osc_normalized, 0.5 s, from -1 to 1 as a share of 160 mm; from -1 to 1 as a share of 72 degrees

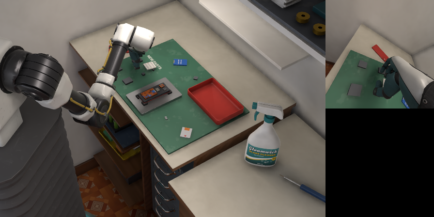R 551 -194 937, 1 0 -100, 79 61 0, 14, tips 17 26 105, 18 66 105, 6 44 72, -10 40 65, -21 39 58. Base. Camera -716 -800 2172, 64 25 -73, 35 -94 -1

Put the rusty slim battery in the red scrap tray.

[-0.511, -0.459, 0.038, 0.004, -0.002, 0.148, 0.58, -0.001, 0.007, 0.002, -0.003, 0.013, 0.007, 0.000, 0.000, 0.000, 0.000, -0.006, 0.004, 0.000, 0.000, 0.000, 0.000, 0.000, 0.000]
